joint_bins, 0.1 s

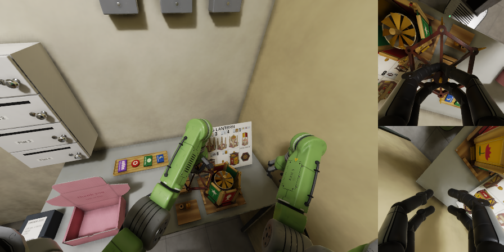R joints 29 -16 74 62 121 146 31, 461 -410 224, 12 -7 -99, 49 87 0, 26, tips 18 -21 147, 18 21 147, -18 20 146, -18 -21 146. L joints -30 -3 76 45 104 165 80, 471 -25 250, -1 1 -100, -58 81 1, 0, tips 19 3 146, 18 -7 146, -18 -6 145, -18 5 145. Torso joints 837. Base. Camera 117 0 841, 74 2 -67, 2 -100 0

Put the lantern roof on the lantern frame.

128 128 128 128 128 128 128 52 128 128 128 128 128 128 128 128 128 128 128 128 120 146 108 129 128 128 142 0 128 128 128 128 128 128 128 128 128 128 128 128 128 128 128 128
